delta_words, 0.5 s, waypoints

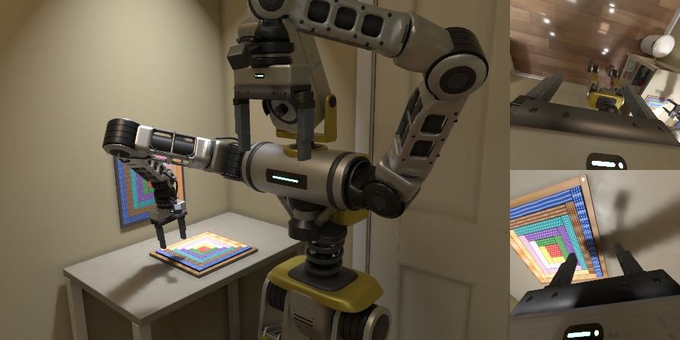R -279 533 1344, 8 99 8, -68 11 -72, 70. L 23 118 660, 0 100 0, -72 0 69, 110. Base. Camera 628, -1 22 97, 100 3 0

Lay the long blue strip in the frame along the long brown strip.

R right 12 up 56 near 54 tipnear 4 tipleft 4 L down 1 B500500500
